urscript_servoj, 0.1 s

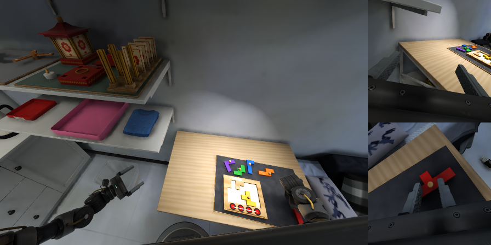R joints -16 31 12 83 -8 -92 -54, 211 -642 77, -38 -48 -79, -79 61 0, 32. L joints 15 47 -75 77 26 38 -137, 440 232 159, 58 -81 -7, -82 -58 -3, 110. Torso joints 945. Base. Camera 130 -8 882, 69 -7 -72, -10 -100 0
servoj([-0.2742, 0.5393, 0.2132, 1.4471, -0.1427, -1.6026, -0.9509]) # right
rq_move(182) # right
servoj([0.2586, 0.8141, -1.3116, 1.3461, 0.4476, 0.6638, -2.3844]) # left
rq_move(0) # left
set_torso([0.945])
set_base([0.000, 0.000, 0.0000])

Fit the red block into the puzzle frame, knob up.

servoj([-0.2650, 0.5457, 0.1934, 1.3877, -0.1382, -1.5517, -0.9415]) # right
